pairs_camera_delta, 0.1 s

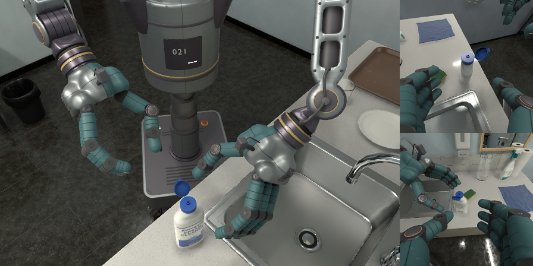R -153 50 754, 52 85 6, -75 49 -44, 69, tips 0 -52 231, 37 45 234, 0 45 234, -37 45 234. L 41 165 791, -66 67 34, -42 -70 58, 152, tips 0 92 232, 37 -89 235, 0 -89 235, -37 -89 235. Camera 1782, 0 -67 -74

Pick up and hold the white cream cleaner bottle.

R: position x=+3 y=+8 z=+0 rotation rx=+0.7 ry=-0.6 rz=+0.7 grip=+1 thumb thumb_x=+0 thumb_y=+0 thumb_z=+1 index index_x=+0 index_y=+3 index_z=+1 middle middle_x=+0 middle_y=+3 middle_z=+1 ring ring_x=+0 ring_y=+3 ring_z=+1 | L: position x=-15 y=+20 z=+4 rotation rx=-2.4 ry=+0.4 rz=-0.4 grip=+1 thumb thumb_x=+0 thumb_y=+0 thumb_z=+0 index index_x=+0 index_y=+0 index_z=+0 middle middle_x=+0 middle_y=+0 middle_z=+0 ring ring_x=+0 ring_y=+0 ring_z=+0
